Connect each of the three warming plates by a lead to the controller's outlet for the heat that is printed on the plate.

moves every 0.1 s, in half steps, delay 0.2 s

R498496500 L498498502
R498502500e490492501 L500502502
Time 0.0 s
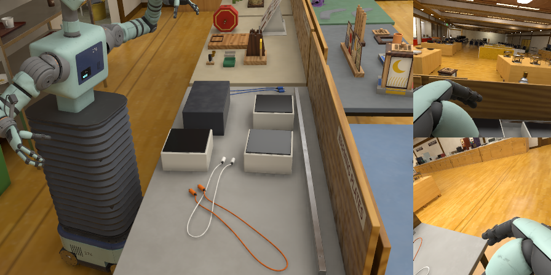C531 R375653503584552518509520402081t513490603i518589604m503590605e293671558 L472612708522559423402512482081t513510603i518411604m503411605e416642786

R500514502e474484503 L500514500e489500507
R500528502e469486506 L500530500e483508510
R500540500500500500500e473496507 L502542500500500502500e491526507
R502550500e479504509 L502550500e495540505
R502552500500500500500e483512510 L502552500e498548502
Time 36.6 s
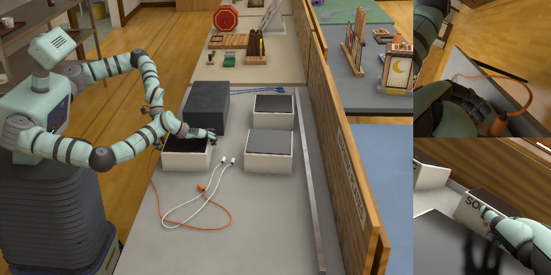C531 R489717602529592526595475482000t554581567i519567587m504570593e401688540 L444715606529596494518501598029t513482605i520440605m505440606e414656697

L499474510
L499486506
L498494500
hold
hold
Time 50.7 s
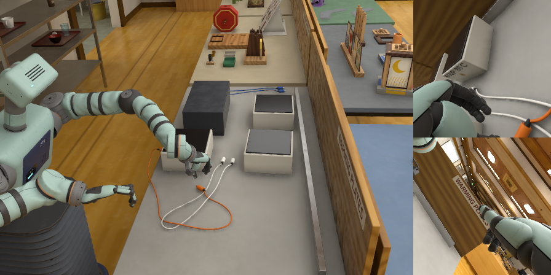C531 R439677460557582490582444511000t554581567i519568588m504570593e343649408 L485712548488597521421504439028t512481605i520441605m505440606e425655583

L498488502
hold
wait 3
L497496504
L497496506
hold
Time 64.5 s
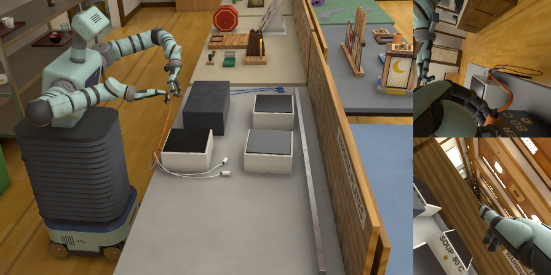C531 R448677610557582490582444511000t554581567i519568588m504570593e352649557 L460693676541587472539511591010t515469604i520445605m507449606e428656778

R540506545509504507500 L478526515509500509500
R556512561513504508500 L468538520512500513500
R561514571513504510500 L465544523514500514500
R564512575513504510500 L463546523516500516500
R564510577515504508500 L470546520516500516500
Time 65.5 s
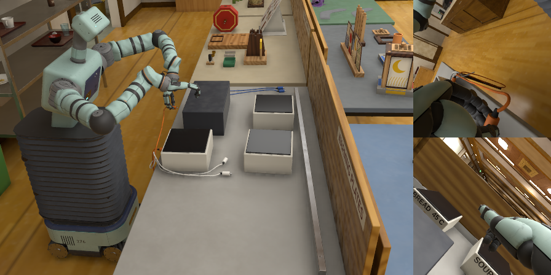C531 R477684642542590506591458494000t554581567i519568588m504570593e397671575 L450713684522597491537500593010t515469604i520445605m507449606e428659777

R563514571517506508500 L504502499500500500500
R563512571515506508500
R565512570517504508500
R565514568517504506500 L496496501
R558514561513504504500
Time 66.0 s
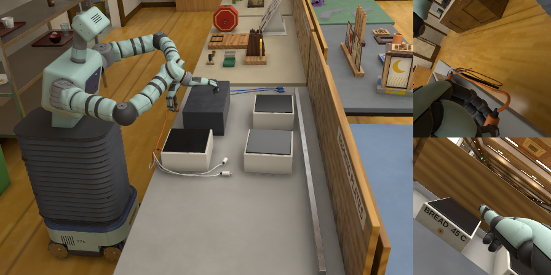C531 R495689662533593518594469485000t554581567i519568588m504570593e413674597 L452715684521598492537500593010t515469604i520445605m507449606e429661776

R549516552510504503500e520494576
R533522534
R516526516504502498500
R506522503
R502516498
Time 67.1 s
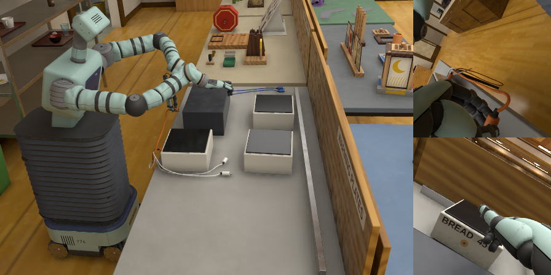C531 R509699677530592526595475479000t554581567i519568588m504570593e419677619 L452715684521597492537500593010t515469604i520445605m507449606e429661776

R500524502502498502500 L520512496499498496500t501472485e505508489
R498526502 L522514495498498496500i498514495
R496526501500498500500 L520512496497498494500
R494524501 L516508498499498496500
R494516501 L512502498
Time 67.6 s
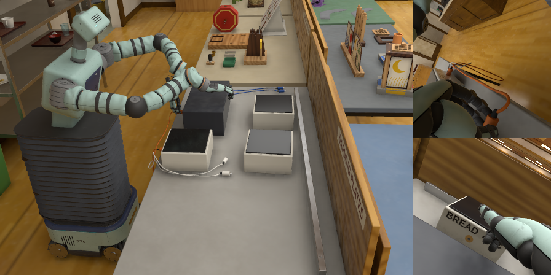C531 R509704678529592527595476480000t554581567i519568588m504570593e419679620 L457718683523597491536500593009t514469604i520445605m503449606e430663774

R496510501 L510500499
L508498499
R496498499 L508496499
L506496497
L506498499t501474486i498515495
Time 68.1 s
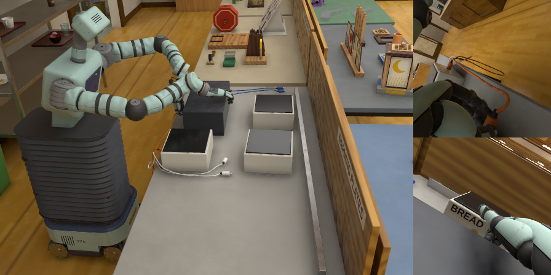C531 R509709678529592527595476481000t554581567i519568588m504570593e419682620 L461720683525596491535500594009t514469604i520445605m503449606e431665773

L504498499
hold
hold
hold
R492498501 L500500502499504494500t501470483i497518493m501517491
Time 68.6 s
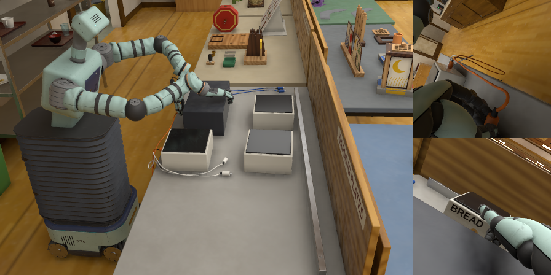C531 R508709678529592527595476481000t554581567i519568588m504570593e418682620 L462720682525596491535500593008t515468603i520444605m503450606e431665772

R486498502 L502500502499508492500t502465477i497522491m501520489
R486496502 L506500501499508494500t502464476m499521488
R486496500 L510498501500508498500t502464475
R488496500 L514498498500510500500
R488496500i500497499 L512500498500510500500t503484489i495508497m499513493
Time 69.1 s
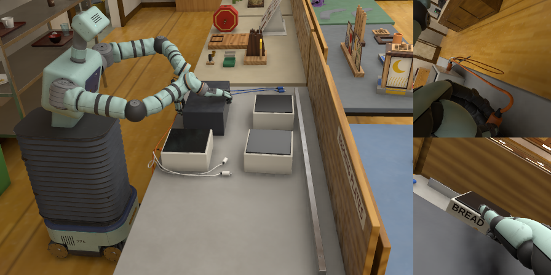C531 R507709679529592527595476481000t554581567i519568589m504570593e418683618 L462720683528595489539499592007t516467603i525447605m507449606e431666773

R488496500i500496499 L512496500t501494498i497503499
R490498501i500493498m500498500 L516496502500502498500t501497501i497504499
R492498501 Lt502495498i498508496m499509495
R496498500i499489497m500495499 Lt503495497m499509495
R498498500i499488496 L514498500t504495496i499510495m499509495
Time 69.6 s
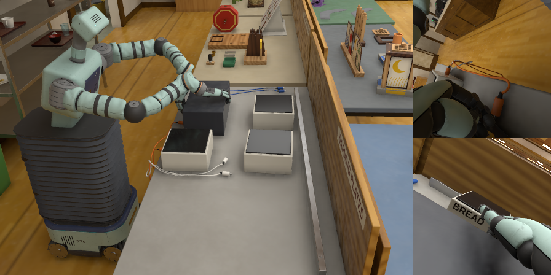C531 R505709678528592527595476481000t554581567i520574590m504574594e418683617 L464720682527595487546500589000t514439589i518460601m504464599e431668771

Ri499487496m500494499 Lt503499500i501506497m499506497
Ri499487496m500494499 Lt501505504i502502499m499503500
Ri499487495 Lt499510508i502498501m499500502
R498498498500500500500i499486495 L498500498500500500500t496515510i502495502m498498503
Ri499486495m500495499 Lt494521513i502493503m498495504
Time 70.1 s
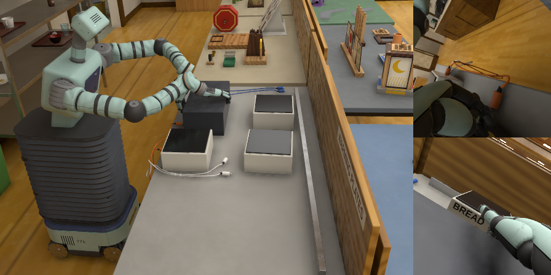C531 R505709678528592527595476481000t554581567i520572589m504572594e418683618 L464720683527595487546500589000t516439590i520461600m505465599e431668771

Ri499487496 Lt496521511i502492503m500493504
hold
Ri500488496 Lt498509503i500498500m499493505
Lt498508503m499494505
Rm499499500 Li501500500
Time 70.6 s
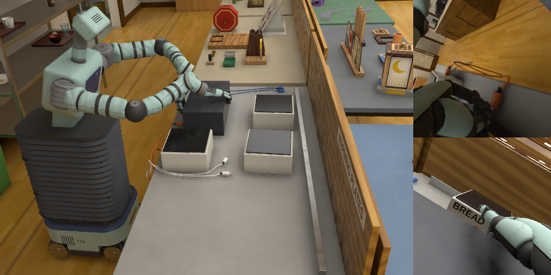C531 R506710678527592527596477481000t554581567i519569587m504569593e418683618 L464720682527595486546500589000t512454601i522452604m504465600e431668772

Ri499488497 Lt498513504i500497501m499489506
Lt498521504i501492501m499480506
Rm500499500 Lt497525502i500489500m498477505
Rm501500500 Lt497520501i499491500m498477504
Ri499488497 Lt499512500m500488501
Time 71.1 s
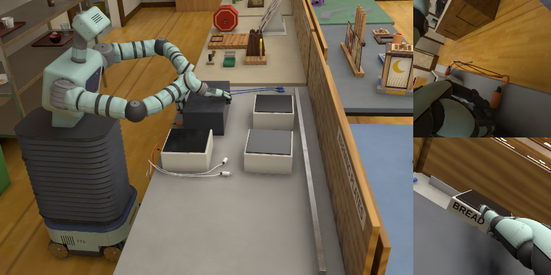C531 R506710678527592527596477481000t554581567i520568588m503569593e418683618 L464720683527595487546500589004t512467605i523447604m503455604e431668772

Rm500501500 Lt499511500m501495500
Lt499510500i499499501m502499500
Rm500501500 Lt499510500
Lt499509500m501501500
Li499500500m501501500
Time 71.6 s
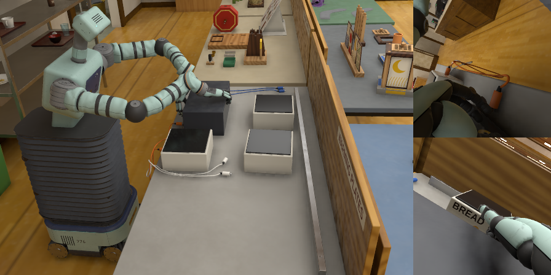C531 R506709678527592527596477481000t554581567i520568588m504570593e418683618 L464720682526595487546500589027t514479604i521440605m504439605e431668772

Ri499487496 Lt498507500
Lm501500500
hold
Ri498487496 L498492500t497506500
L498486500
L496476502
Ri499487495 L497462504t495504501
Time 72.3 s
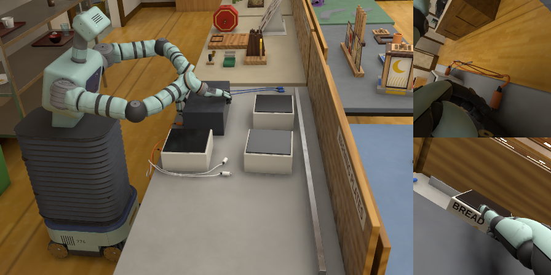C531 R506709678527592527596477481000t554581567i519568588m504570593e418682618 L464720682526596487546500589031t515483604i520440605m505440605e431668772

L499454508t495502501
Ri500487495 L504452514t494501501
L506456515
L503472510t492503500
hold
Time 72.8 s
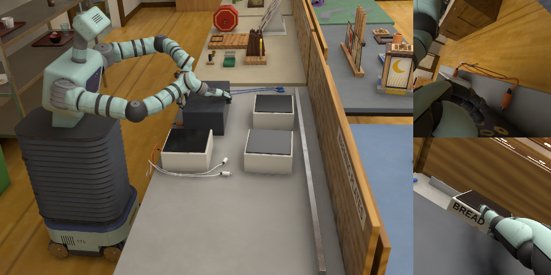C531 R506709678527592527596477482000t554581567i519568588m504570593e418682618 L465711685526596486546500589029t516481605i520440605m505440605e430664773

Lt490505500
Lt489505500
Ri500487495 L498494498t493502500i500499500
L495494493500496500500t492503500i500501500m500501500
L490496487500492500500
L481498476500486502500t491502499
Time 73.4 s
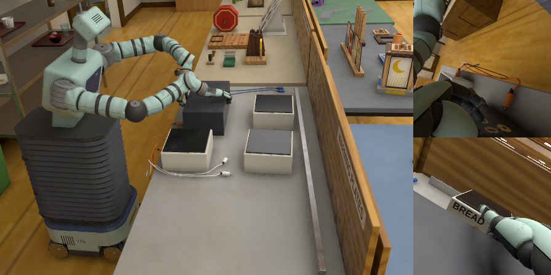C531 R506709678527592527596477481000t554581567i519568588m504570593e418682618 L465709685526596487545500589029t516481605i520439605m505440605e430663774

L476500469500480502500t492499499
L474502467498478502500t497499499e506486481
L472502467499478504500t503498500
Ri499487496 L472500467499478504500t505498500
L474500469499478504500
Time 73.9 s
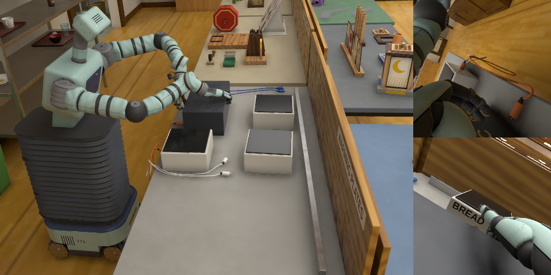C531 R507710678527592527596477481000t554581567i520568588m504570593e418682618 L461711679525596490529502596030t508483604i520441605m505441605e431660772

L477500477498484502500
L484498486500490500500
R490496501 L491496493
hold
Ri498487496
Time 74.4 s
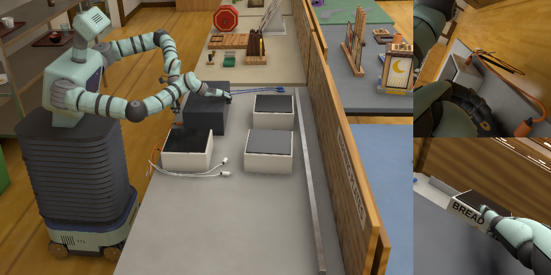C531 R506710678527592527596477481000t554581567i520568588m504570593e418682618 L456712673524597494514503599028t512481604i520441605m505441605e432655768

L496496501500500500500
L496498501
L494510499
Ri500488496 L492526499500502500500
L492542501
L494552501498502500500
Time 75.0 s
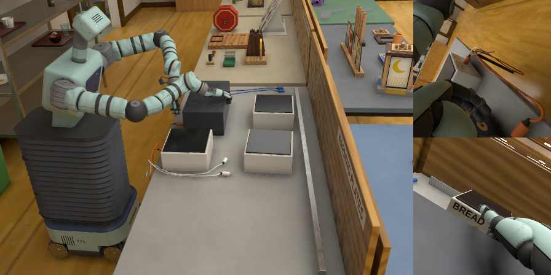C531 R507709678527592527596477481000t554581567i519568588m504570593e418682618 L456714673524597494515503599028t512481604i520441605m505441605e432656767

L494548499
L494536499
L494522501e503514492
L494512499
L496506499
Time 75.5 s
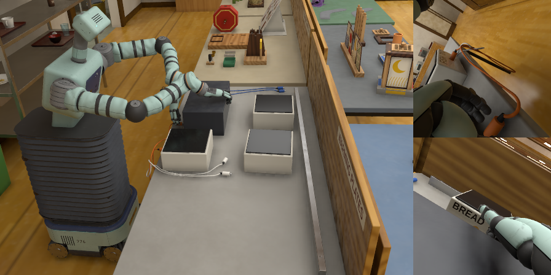C531 R507710678527592527596477481000t554581567i519568588m504570593e418682618 L455727673523597492516504599028t512481604i520441605m505441605e433664767

L496502501
hold
Lt500498500i500502500m500503500
Ri499488497 Lt500496500i500504500m500505500
Lm500505500
Lt500496500i500504500m500505500
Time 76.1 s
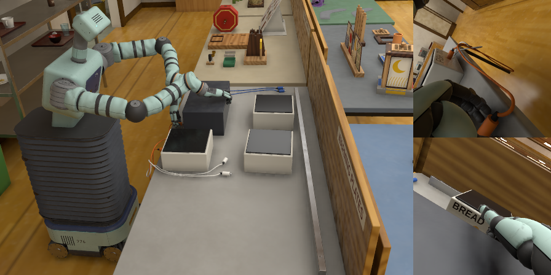C531 R507709678527592527596477481000t554581567i519568588m504570593e418682618 L455729673523597492516504599027t512481604i520440605m505441605e433665767

Lt500497500i500504500m500505500
Ri499488496 Lt500497500i500504500m500505500
Lt500497500i500505500m500505500
Lt500501500i500505500m500501500
Li500505500
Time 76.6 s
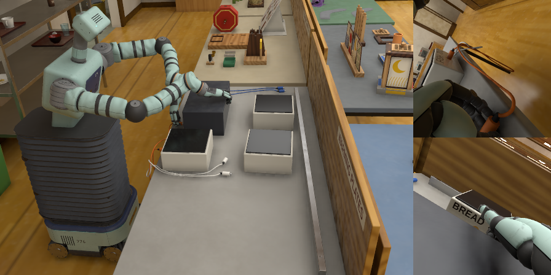C531 R506709678527592527596477481000t554581567i519568588m504570593e418682618 L455729673523597492516504599016t513475604i520445605m505449605e433665767

Li500505500
Ri500488496 Li500506500
Li500507499
Lt501494499i499504499m500503499
Lt502484496i498507497m500508497
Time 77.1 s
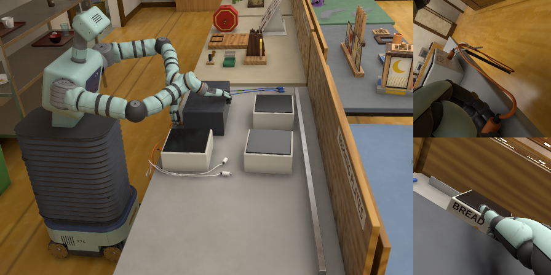C531 R506709678527592527596477481000t554581567i519568588m504570593e418682618 L455728673523597492516504599015t512477604i521450606m505450606e433665767

L496500501t503475491i497510495m499511494
Ri499488495 Lt503475490i497512494m499511494
L496496501t503475490i497513495m499511495
L496486501
L496474499t502479492i498512496m500509496
